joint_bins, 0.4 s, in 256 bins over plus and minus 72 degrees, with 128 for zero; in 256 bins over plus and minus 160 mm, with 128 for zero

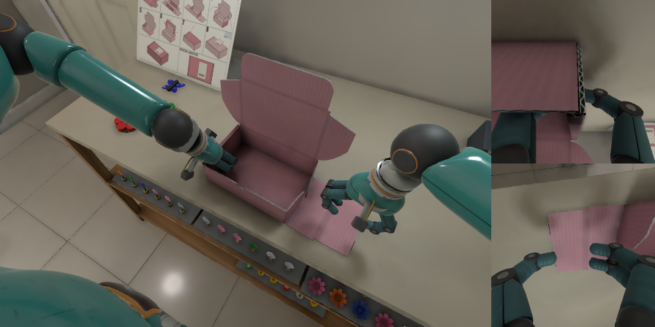R joints 99 77 -72 111 95 -77 -28, 487 -217 822, 0 12 -99, 9 99 12, 44, tips 0 -31 130, 12 30 130, -12 30 130. L joints 114 61 -98 122 56 -65 0, 517 115 778, 44 -5 -90, 14 99 1, 4, tips 0 13 129, 12 -9 129, -12 -7 130. Torso joints 374. Base. Camera 206 -155 1320, 49 31 -81, 48 -87 -4

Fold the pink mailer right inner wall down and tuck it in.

120 126 124 126 119 133 126 89 128 128 128 128 128 128 128 128 128 128 128 128 128 128 128 128 0 128 128 128 128 127 128 128 128 128 128 128 128 128
